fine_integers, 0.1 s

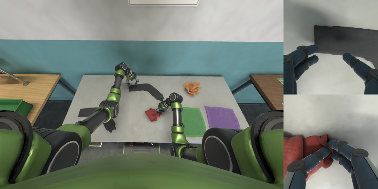R 404 -178 818, 0 0 -100, 20 -98 0, 0, tips 0 -9 145, 12 4 147, -12 5 148. L 663 93 883, 0 0 -100, 15 -99 0, 45, tips 0 32 145, 12 -31 147, -12 -31 147. Base. Head 0 60. Camera 100 0 1651, 50 0 -87, 0 -100 0
40364,-17810,81773,-31231,-3174,-67,0,0,-927,14522,1151,407,14746,-1152,466,14750,66280,9291,88305,-31292,-2308,-27,4533,0,3155,14530,1151,-3087,14660,-1151,-3089,14668,0,0,0,-7,10471

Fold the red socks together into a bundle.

40313,-17827,81475,-31250,-3169,-41,0,0,2428,12275,1151,-2356,12988,-1152,-2311,12987,66325,9285,88288,-31291,-2307,-24,4505,0,3181,14522,1152,-3057,14657,-1151,-3078,14674,0,12,-1,-16,10471
